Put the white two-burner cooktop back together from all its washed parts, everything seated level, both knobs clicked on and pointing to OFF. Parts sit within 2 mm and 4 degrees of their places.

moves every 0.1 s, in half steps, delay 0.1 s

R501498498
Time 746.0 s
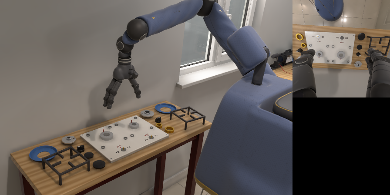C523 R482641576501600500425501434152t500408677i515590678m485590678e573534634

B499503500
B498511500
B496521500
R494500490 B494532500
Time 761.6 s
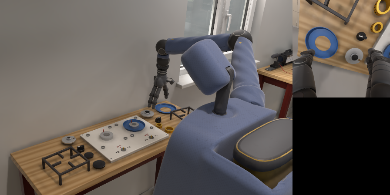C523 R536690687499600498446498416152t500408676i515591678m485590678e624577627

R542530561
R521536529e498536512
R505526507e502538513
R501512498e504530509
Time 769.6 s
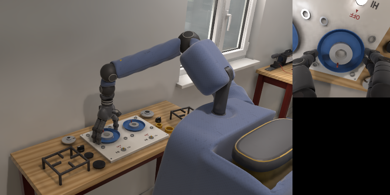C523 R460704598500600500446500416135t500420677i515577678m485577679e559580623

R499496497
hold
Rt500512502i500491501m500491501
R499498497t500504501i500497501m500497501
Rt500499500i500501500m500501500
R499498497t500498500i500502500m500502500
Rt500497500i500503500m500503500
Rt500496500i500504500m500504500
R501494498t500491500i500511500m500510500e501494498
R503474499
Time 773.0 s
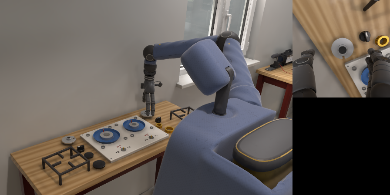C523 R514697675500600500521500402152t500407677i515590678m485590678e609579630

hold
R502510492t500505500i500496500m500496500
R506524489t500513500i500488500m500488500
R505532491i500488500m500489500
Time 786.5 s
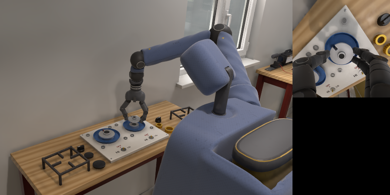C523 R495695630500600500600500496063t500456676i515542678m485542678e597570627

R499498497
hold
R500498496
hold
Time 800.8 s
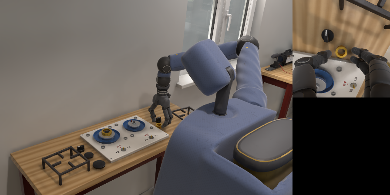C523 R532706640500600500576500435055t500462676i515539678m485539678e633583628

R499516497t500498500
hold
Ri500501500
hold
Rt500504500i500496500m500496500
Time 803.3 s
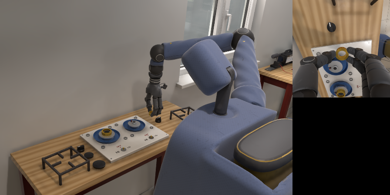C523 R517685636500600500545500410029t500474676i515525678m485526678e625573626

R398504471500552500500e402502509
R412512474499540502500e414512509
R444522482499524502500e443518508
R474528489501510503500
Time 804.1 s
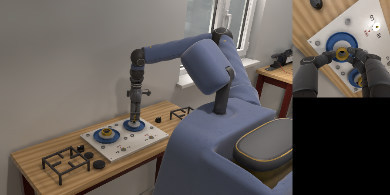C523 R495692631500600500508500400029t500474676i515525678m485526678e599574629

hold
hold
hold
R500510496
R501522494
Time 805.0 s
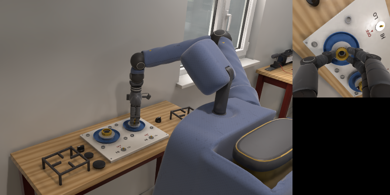C523 R495698630500600500509500400029t500474676i515525678m485526678e599578630

hold
R499498497t500511497i500491498m500491498
R501500498t500504499i500497499m500497499
Rt500499500i500501500m500501500
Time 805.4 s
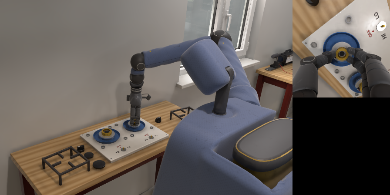C523 R495698630500600500509500400030t500473677i515525678m485526678e599578630

Rt500498500i500502500m500502500
Rt500497500i500504500m500503500
R501494498t500496500i500505500m500505500
R504474500500498500500t500490500i500512500m500512500
R514454508500492500500m500510500e516476491
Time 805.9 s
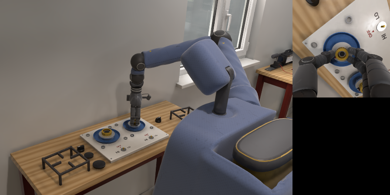C523 R495698630500600500509500400037t500469677i515529678m485529678e599578630

R545448531501474498500i500506500m500506500
R578456557501456498500m500501500
R599474573500442500500e591498494
R606490581500436500500e592504493
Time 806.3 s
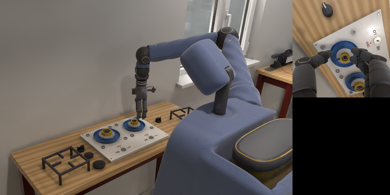C523 R505689637500600500527500404055t500461677i515538678m485538678e609573628

R602502577501440498500e581510493
R592512569504448497500e566516495
R560524545503468499500e541520499
R532532521501486498500
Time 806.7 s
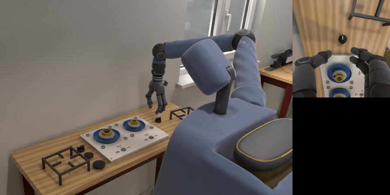C523 R526689654499600499565500424055t500461677i515538678m485538678e628575626

R511524506
R501512498
R499502497503500499500
R499498497
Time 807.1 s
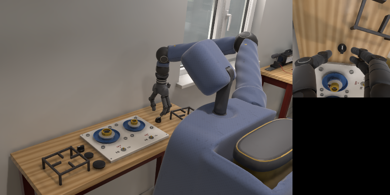C523 R531695658500600499570499429055t500461677i515538678m485538678e631577626

R499498497
hold
hold
hold
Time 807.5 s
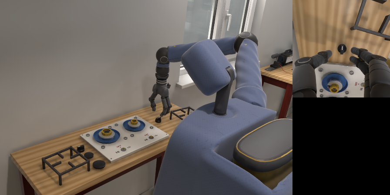C523 R531695658500600500570500429055t500461677i515538678m485538678e631578626

R502508492500498500500t500505500i500495500m500495500
R505522491
R504528493t500505500m500495500
R500528496t500506500i500496500m500495500
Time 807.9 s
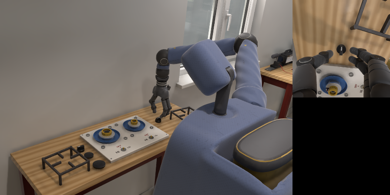C523 R532700657500600500571500429046t500465677i515534678m485533678e631580627

R499530497i500496500m500495500
R501528498t500501500i500500501m500499500
R499514497t500505499i500497500m500496500
R500502496t500501500m500499500
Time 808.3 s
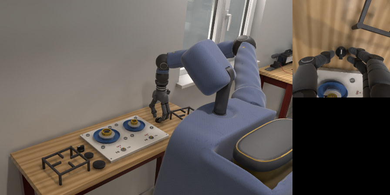C523 R532706657500600500571500429038t500470677i515531678m485529678e630583628

hold
Ri500499500
Rt500504500i500496500m500496500
Rt500505500i500495500m500495500
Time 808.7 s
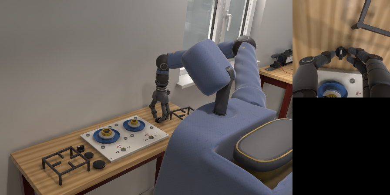C523 R532706657500600500571500429035t500471677i515529678m485528678e630583628

Rt500505500m500495500
Rt500505500i500495500m500495500
Rt500505500i500495500m500495500
Rt500505500i500495500m500495500
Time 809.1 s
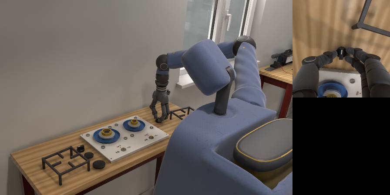C523 R532706657500600500571500429020t500479677i515522678m485521678e630583628

Rt500505500i500495500m500495500
Rt500501500i500495500m500499500
Rt500504498i500497499m500497499
Rt500511495i500492496m500491496
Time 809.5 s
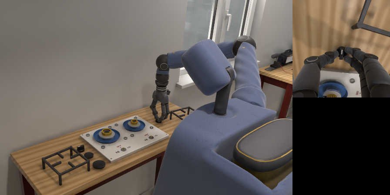C523 R532706657500600500571500429016t500481677i515519679m485519678e630583628

Rt500513495i500491496m500490496
Rt500510496i500493497m500492497
Rt500511496i500491497m500491497
Rt500512495m500490496
R499496497t500514494i500490496m500489496
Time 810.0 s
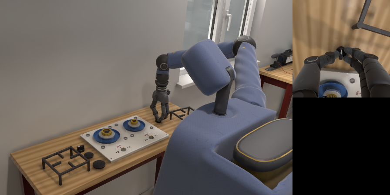C523 R532706657500600500571500429012t500483676i515518678m485518678e630583628

R499492497t500515493i500488495m500487495
R499486497t500516493i500487495e498494499
R498468495500496500500m500486495e503484495
R498448487500488500500e505478491
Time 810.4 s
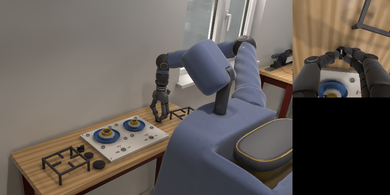C523 R532705657500600500571500429012t500483676i515518678m485518678e630582628

R495432468500470500500e507470488
R490428447500450500500e506464485
R486442429501438498500e499464486
R483460421501434498500e494472490
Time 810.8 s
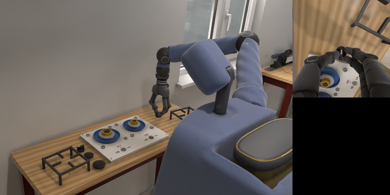C523 R530691649499600500587501451012t500483676i515518678m485518678e632573624

R482476418500432500500e493478492
R484488419498432499500
R485494417498432499500
R483496416498434499500
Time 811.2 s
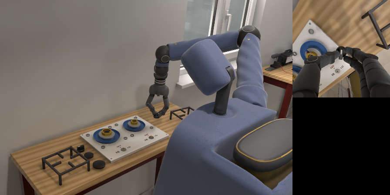C523 R527687634500600501600500494012t500483676i515518678m485518678e630569623

R483498414500434500500e477486497
R481502413500434500500e475482496
R481508408498436499500e469486499
R483514412498444499500
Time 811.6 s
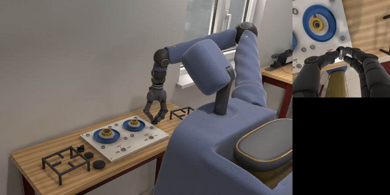C523 R523687616500600501590500543012t500483676i515518678m485518678e625564622

R486526436497464501500e478524516
R494532465497484501500e493550526
R499526486e500546521
R500512496
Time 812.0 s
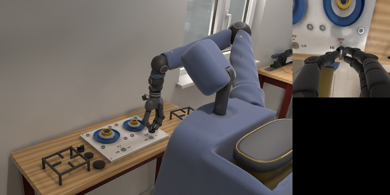C523 R520693602500600500573500568012t500483676i515518678m485518678e618569625

R499504497
R499500497
hold
hold
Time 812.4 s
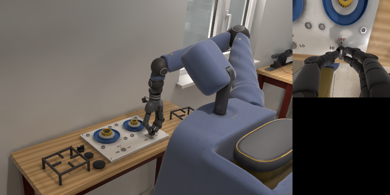C523 R520695602500600500574500568012t500483676i515518678m485518678e618570625

hold
R500508496502496501500
R498516495502494501500
R498516495
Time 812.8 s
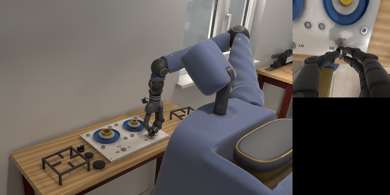C523 R520697602500600500572500569012t500483676i515518678m485518678e618571626

R499512497
R499510497
R501510498
R502514496
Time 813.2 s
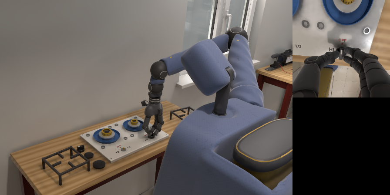C523 R520700602500600500572500569012t500483676i515518678m485518678e617573627

R500518496
R499526497
R501528498
R503520499
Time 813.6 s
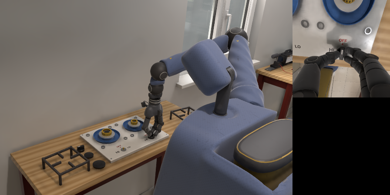C523 R520701602499600500572501569012t500485674i515520678m485519679e617574627

R503510499
R503502499e496496498
R503494499
R502494496
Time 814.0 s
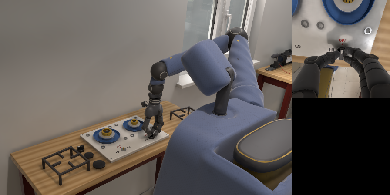C523 R520700602499600499572501569012t500484675i515519678m485518679e617573627

hold
R500494496
hold
R500494496501500498500m500486494
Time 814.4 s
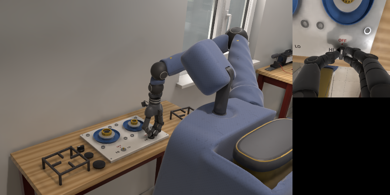C523 R520700602499600500572501569012t500484675i515519678m485518679e617572627

R501496498t500509496i500492496m500492496
Rt500496500i500502499m500502499
Rt500487501i500509500m500510499
R500496496t500486501i500511500m500511500
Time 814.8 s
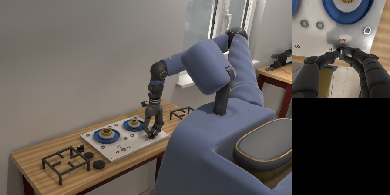C523 R520700602500600500572500569019t500479675i515521677m485520677e617572627

Ri500508501
R499494497
R495474497500502500500t500499500
R486452492500508500500
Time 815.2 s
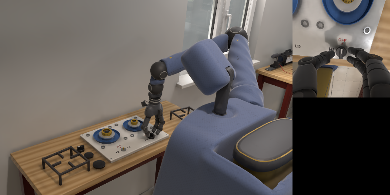C523 R520698602500600500572500569037t500469676i515529678m485529678e617571626

R455440478500524500500
R419442466500542500500e425462487
R392460456498556499500e391468487
R380476452498564499500e379484490
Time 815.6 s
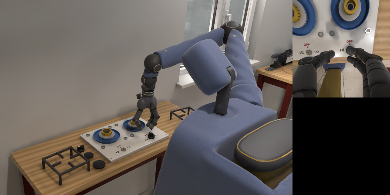C523 R504687596500600500589500546037t500469676i515529678m485529678e602563623

R380490452500568500500e378498491
R386494455501570503500e384506488
R392496456499570502500e394512487
R394496457499570502500e397520486
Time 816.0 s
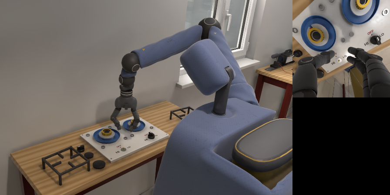C523 R479686587501600500600499495037t500469676i515529678m485529678e575563620

R390498455499570502500e395520480
R388500456501570503500e395520476
R380500452501570503500e389526470
R382504453501566503500e389532466
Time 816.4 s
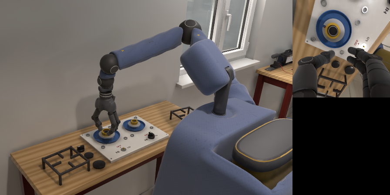C523 R457686579501600500587499451037t500469676i515529678m485529678e557565616

R384510454501560503500e392534461
R396520458499548502500e403520453
R431530472499530502500e431504459
R466534484501514503500e462506478
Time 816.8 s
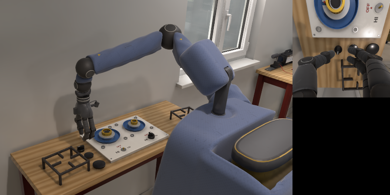C523 R433690570501600499560499420037t500469676i515529678m485529678e533570607

R491524495e486514497
R501514498e495516504
hold
R501502498
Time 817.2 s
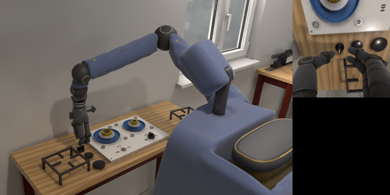C523 R431695569500600500558500418037t500469676i515529678m485529678e528571604

hold
hold
hold
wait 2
R498510504500504500500
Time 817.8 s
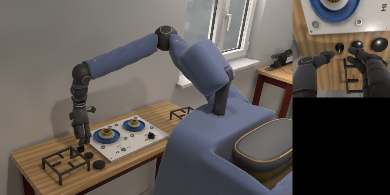C523 R431695569500600500558500418037t500469676i515529678m485529678e528572604

R497524510500506500500
R498532508
R499530502
R499530497
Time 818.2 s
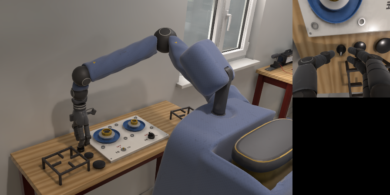C523 R430701571500600500556500417037t500469676i515529678m485529678e527576606

R500528496
R502518496
hold
hold
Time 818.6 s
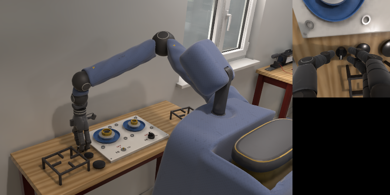C523 R430706571500600500556500417037t500469676i515529678m485529678e526579606

R499496497
Rt500503500i500495499m500496500
Rt500504500i500494499
Rt500504500i500495500m500496500
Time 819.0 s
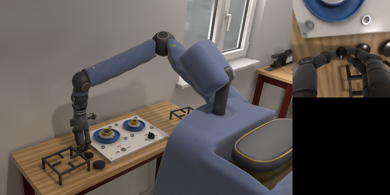C523 R430706571500600500556500417032t500472676i515525678m485526678e526579606

Rt500504500i500496500m500496500
Rt500504500i500496500m500496500
Rt500504500i500496500m500496500
Rt500504500i500496500m500496500
